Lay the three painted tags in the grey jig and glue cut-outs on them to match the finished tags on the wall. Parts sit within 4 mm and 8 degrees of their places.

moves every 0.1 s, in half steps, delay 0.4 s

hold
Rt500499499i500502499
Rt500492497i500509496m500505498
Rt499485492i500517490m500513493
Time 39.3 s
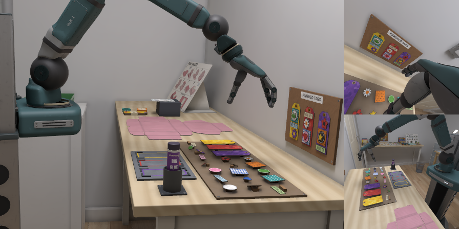C510 R556532532500600501598500482096t515488623i521606624m504606625e446445547

Rt501480487i500522484m500518487
Rt501483487i500517487m500518486
Rt499491492i500510490m500512490
Rt499496495
hold
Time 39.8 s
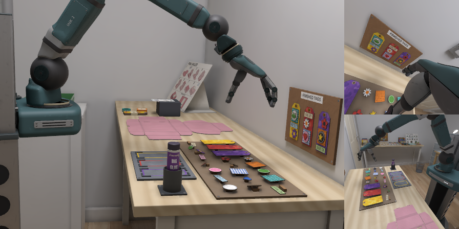C510 R556532532500600501598500482096t515481620i521612622m504612623e446445547

Rm500501499
B499500503
B497500512
B494500525
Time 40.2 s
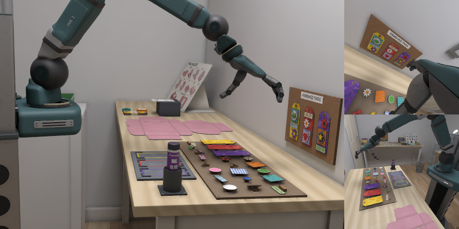C510 R556532532500600501598500482096t515465608i521629608m504629609e446445547

R499498502 B491500538
B489499549
R499500502 B487499558
B485499565
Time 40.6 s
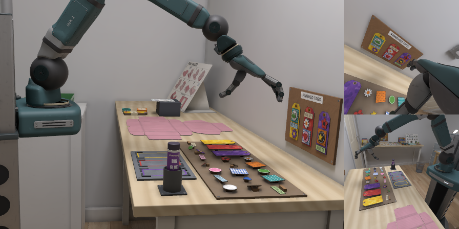C510 R556532534500600501599500483096t515464607i521630607m504630608e446445548

B484499570
B483499574
R499500502 B482499575
B482499575
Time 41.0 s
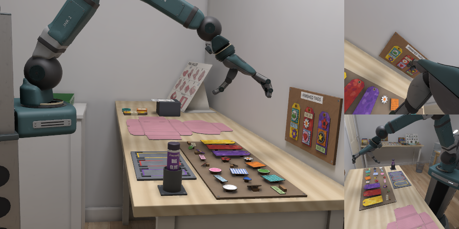C510 R552532556500600501600500497096t515464607i521630607m504630608e441445554

B483499573
B485499569
B486499561
R501500498 B488499552
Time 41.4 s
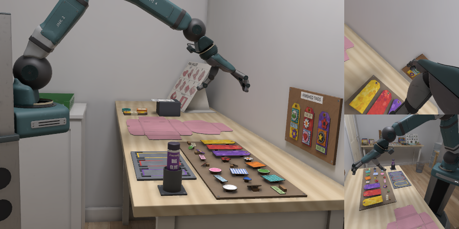C510 R540532588500600501598500519096t515464607i521630607m504630608e432445562

B490499542
B493499531
R502500501 B496500519
B498500508
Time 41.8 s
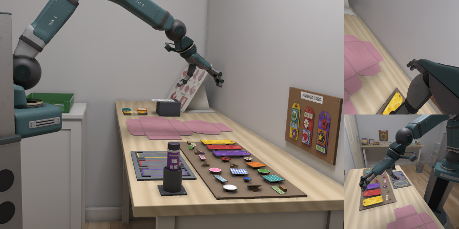C510 R522532616499600501592500540096t515464607i521630607m504630608e423445567

B500500508
R500500500 B502500519
R499500502 B503500534
B504500546
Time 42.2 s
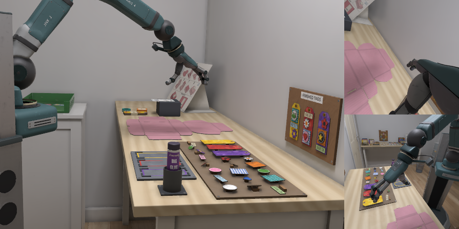C510 R512532627500600501587500548096t515464607i521630607m504630608e418445569

B505500556
R499500502 B505500565
B506500571
B506500574
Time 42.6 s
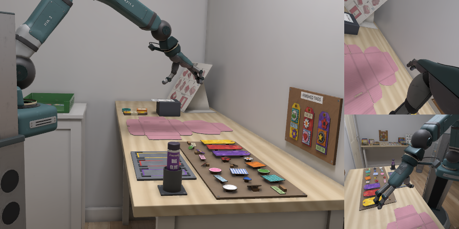C510 R507532635499600501585500553096t515464607i521630607m504630608e416445572

B506500575
R498500499 B506500575
B506500571
B506500565
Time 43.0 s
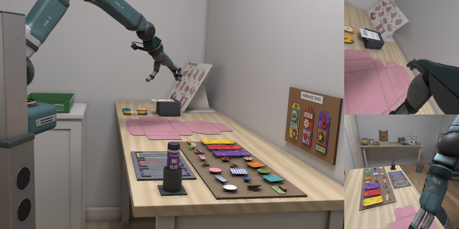C510 R486532661499600500573500568096t515464607i521630607m504630608e409446582

B505500556
R502500501 B504500545
B503500533
R503500499 B502500520
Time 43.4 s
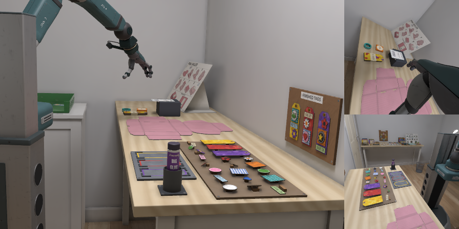C510 R455532686499600500556500583096t515464607i521630607m504630608e398445591

hold
hold
R503500497t500501501i500498501m500499501 B500500500
R518496486500504500500t500508507i500493505m500489509
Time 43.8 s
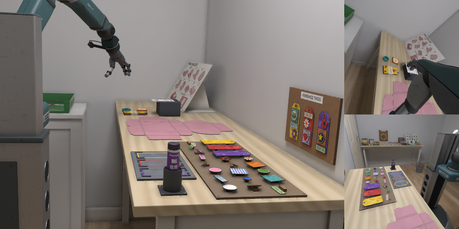C510 R433532698499600500544500590096t515464607i521630607m504630608e390446596

R538492472500508500500t500511509
R552492458500512500500i500495504m500495504
R562492449500514500500t500501501i500496504m500497503
R570490439500518500500i500496503m500498501
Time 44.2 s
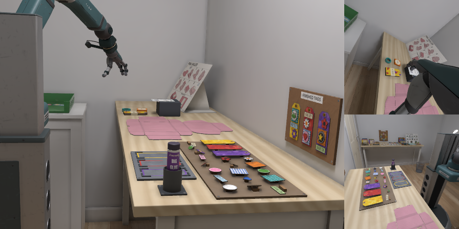C510 R432532699499600500542500591096t515464607i521630608m504630608e389445596

R576490430500518500500t500499499i500496503
R578490423500520500500t500501501
R577490420500520500500
R574490417498520499500t500503502i500497502m500498501
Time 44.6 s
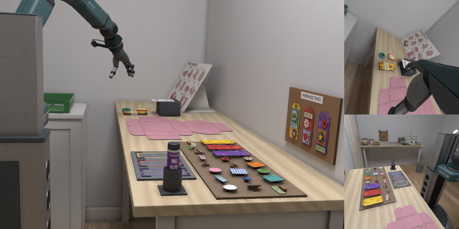C510 R442530691499600500550500587096t515474615i521623613m504621616e391444592

R572492412498520499500t500502500i500499500m500500501
R568494410500520500500t500503501i500498501m500499500
R566494410500520500500t501500500i500501500m500501500
R563494406498520499500t500499500i500501500
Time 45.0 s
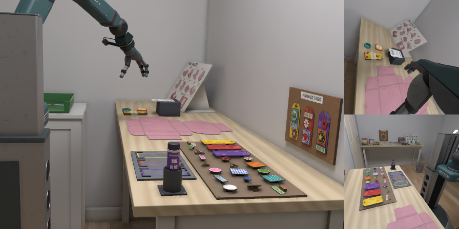C510 R458528675499600501562500578096t515473615i521619616m504619617e393441585

R561496406498520499500
R559496405500522500500
R556500402500522500500
R555500401498522499500
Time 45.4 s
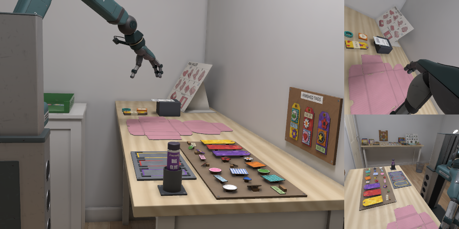C510 R472526656500600501574500568096t515476616i521617617m504618618e394439578

R553500400498522499500
R553502400498522499500
R553504400498522499500
R553508400498522499500
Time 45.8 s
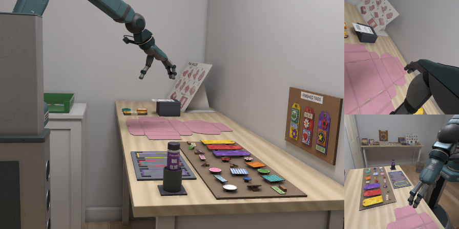C510 R485526636500600501584500554096t515475616i521618617m504619618e395438572

R555510401498522499500
R559514405498520499500
R564520411498520499500
R571530420501518498500
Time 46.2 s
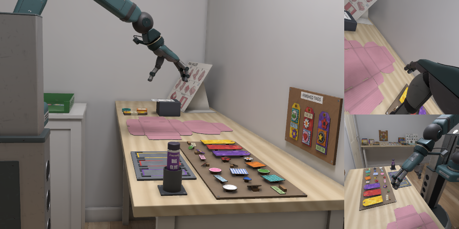C510 R496526615500600500592500540096t515475616i521618617m504619618e397438567

R579538433499514497500
R584548453498510499500
R585558472500508500500
R581568496
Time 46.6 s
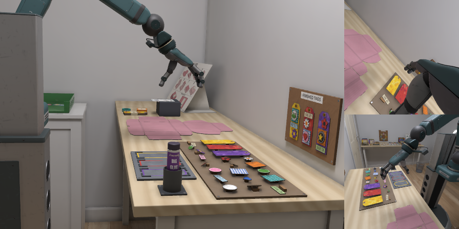C510 R508529596499600500597501525096t515475616i521618617m504619618e404440564

R575572516501498498500
R565572531499496497500
R554570538501494498500
R538556536
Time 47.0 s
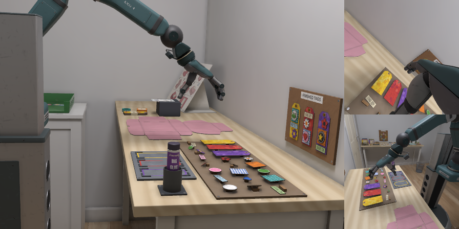C510 R526540585499600500599501516096t515475616i521618617m504619618e419449564

R523540530501496498500
R510520519
hold
hold
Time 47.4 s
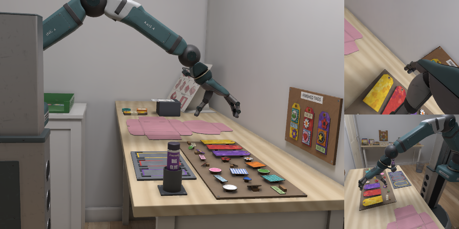C510 R540555590499600500598501518096t515475616i521618617m504619618e435463567

hold
hold
R500514500
R500532500
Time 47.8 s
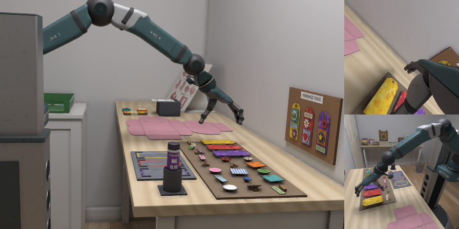C510 R543561594500600500598500520096t515475616i521618617m504619618e438468569

R498546499
R497554501501500498500
R497550501
R497542501
R498532499
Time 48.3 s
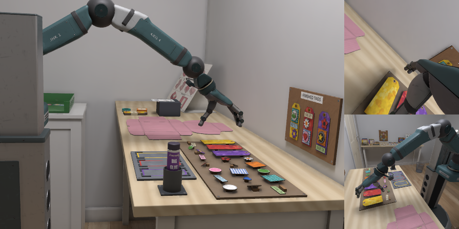C510 R543564594500600500598500520096t515475616i521618617m504619618e439470569

R500524500
R500516500
R500510500
hold
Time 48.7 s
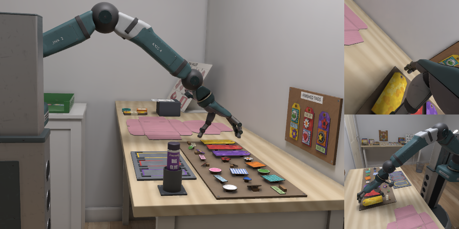C510 R543574594501600500598499520096t515475616i521618617m504619618e442474570

hold
Rt500502502i500494504m500494504
Rt500505503
Ri500494504m500494504
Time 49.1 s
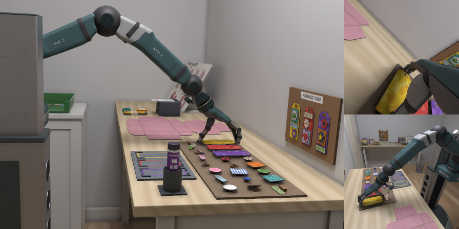C510 R543578594501600500598499520096t515475616i521618617m504619618e443476570

Rt500504502
Rt500501500i500496501m500499500
Rt500501500i500496501
hold
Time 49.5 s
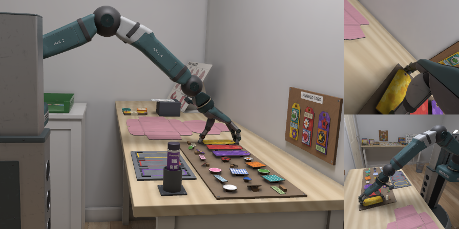C510 R543579594501600500598499520096t515477618i521614620m504614621e443476570

Rt501504502i500496502m500497501
hold
hold
hold
R500494500
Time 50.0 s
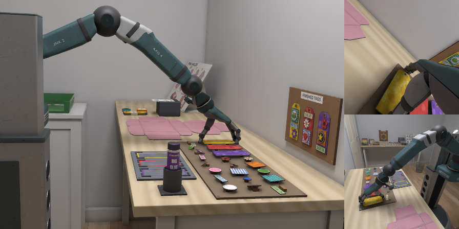C510 R543578594501600500598499520096t515478618i521612621m504613622e443476570

R498484499t499503501
R491472496
R477464493
R450474485
R424490476500502500500
R409498470
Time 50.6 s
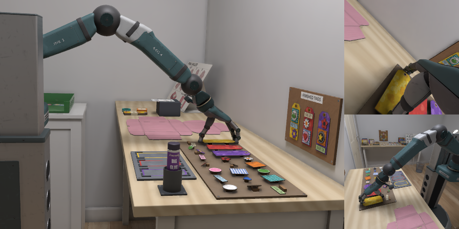C510 R543577594501600500598499520096t516478618i521612621m504612622e443475570

R402502470500502500500
R401504469
R401502469499502502500
R399502466499504502500
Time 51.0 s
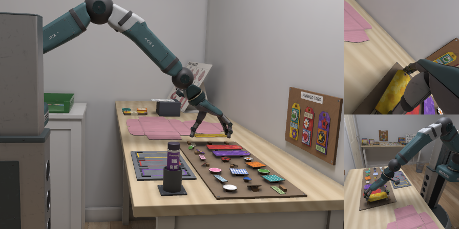C510 R532572591501600500598499519096t515479618i521612621m504612622e436465568

R401504467
R404504470499504502500
R413502471
R431502478500502500500
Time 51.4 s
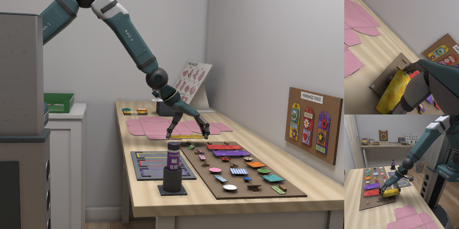C510 R511572584502600500598498518096t515479618i521612621m504612622e425453565

R454502485500502500500
R478502492
hold
R500500500499500502500
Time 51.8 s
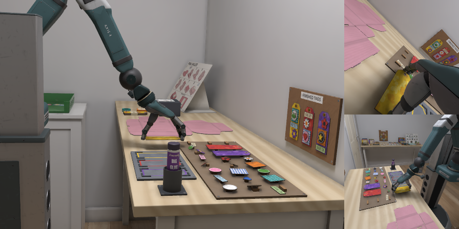C510 R490573577502600500599498515096t515479618i521612621m504612622e415446562

hold
hold
B499500500
B491500500
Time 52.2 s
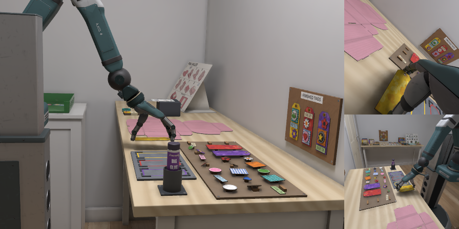C510 R484573575502600500599498514096t515479618i521612621m504612622e412444561

B476500500
B461500500
Rt498504501m501499500 B451500500
B450500500
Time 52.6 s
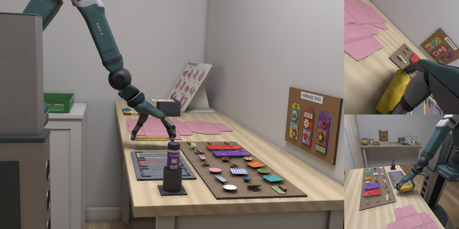C510 R484573575502600500599498514096t515479618i521612621m504612622e412444561

B456500500
B468500500
Rt500502501 B485500500
hold
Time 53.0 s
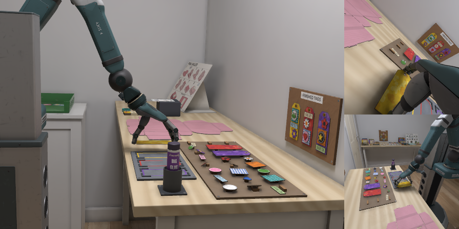C510 R486573561502600500599498514096t515479618i521612621m504612622e415444547

hold
hold
hold
Rt501503501m499498501
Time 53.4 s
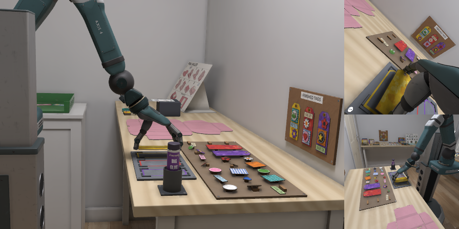C510 R489573546501600501599498514096t514479618i521613621m505613622e417444533

hold
hold
R498510512501498498500
R498522523501496496500
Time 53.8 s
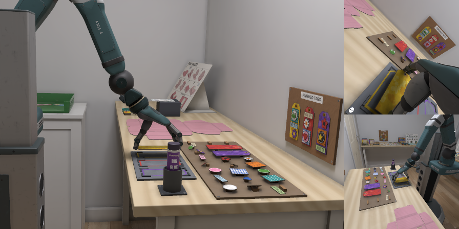C510 R489573547502600500599498514096t514479618i521612621m505613622e417444533

R498524516
R500520506
R499516502
R499510502i500497501
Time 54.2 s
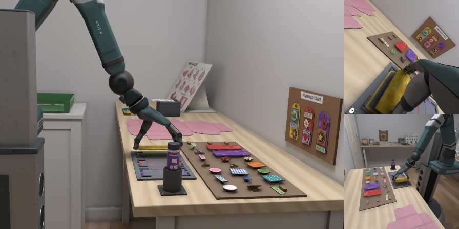C510 R488574548502600500599498515096t515479618i521612621m504613622e418444533

Rt500501500i500499500m500499500
Rt500499499i500501499m500501499
Rt500497498i500503498m500503498
Rt501495497i500505497m500505497
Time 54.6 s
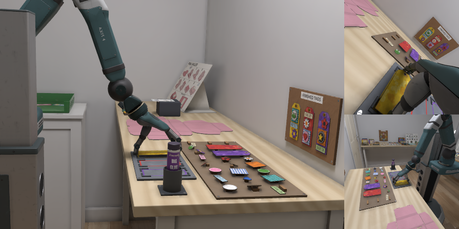C510 R488578550503600501599497516096t515479618i521612621m504613622e422447535

Rt501493495i500508494m500508494
Rt500494495i500505496m500505496
Rt499498498i500502498
Rt499502501
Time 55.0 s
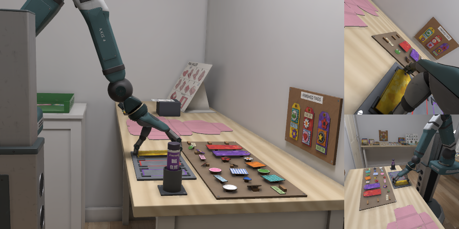C510 R488579550503600501599497516096t515478617i521614619m504615621e422447535

hold
Rt501501501
Rm500499500
hold
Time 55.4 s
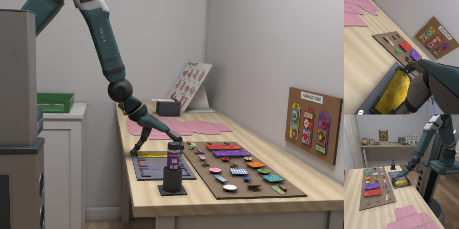C510 R488579550503600501599497516096t515471613i521621615m504621616e422447535

hold
R500492500
R502482501m500501500
R511470500t500503501i500498501m501500500
R523462500t500501500i500499500m500501500
R551472500500502500500t500503501i500498501m500499500
